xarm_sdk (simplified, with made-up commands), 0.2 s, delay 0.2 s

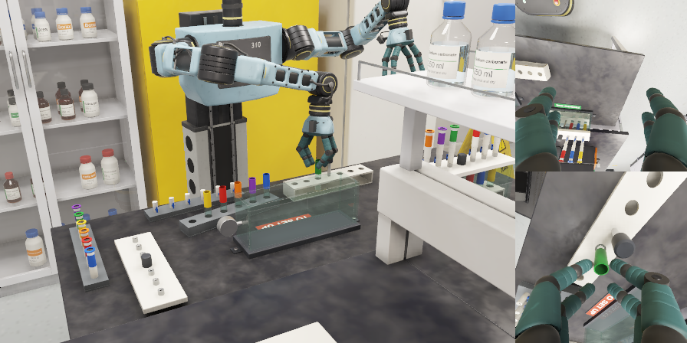R 420 43 96, 10 -15 -98, 88 48 2, 22, tips 19 -19 131, 19 19 131, -19 16 130, -19 -16 130. L 340 462 292, 26 0 -97, 0 100 0, 112, tips 19 66 131, 19 -66 131, -19 -66 131, -19 66 131. Base. Camera 1462 -810 615, -78 49 -38, 54 84 -3
right.set_servo_cartesian([420.2, 42.5, 96.4, 178.9, 10.2, 118.4])
right.set_gripper_position(168)
right.move_thumb(18.6, -18.9, 131.0)
right.move_index(18.6, 19.4, 130.9)
right.move_middle(-18.6, 16.3, 130.1)
right.move_ring(-18.6, -16.3, 130.1)
left.set_servo_cartesian([340.3, 461.7, 292.4, -179.9, 15.1, -179.9])
left.set_gripper_position(850)
left.move_thumb(18.6, 66.1, 131.0)
left.move_index(18.6, -66.1, 131.0)
left.move_middle(-18.6, -66.1, 131.0)
left.move_ring(-18.6, 66.1, 131.0)
base.move(0.0, 0.0, 0.0)

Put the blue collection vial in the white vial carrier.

right.set_servo_cartesian([420.1, 42.2, 109.4, 178.9, 10.2, 118.4])
right.set_gripper_position(175)
right.move_thumb(18.6, -18.5, 131.0)
right.move_index(18.6, 20.0, 130.9)
right.move_middle(-18.6, 19.4, 130.8)
right.move_ring(-18.6, -19.4, 130.8)
left.set_servo_cartesian([340.5, 461.6, 292.4, -180.0, 15.1, -179.9])
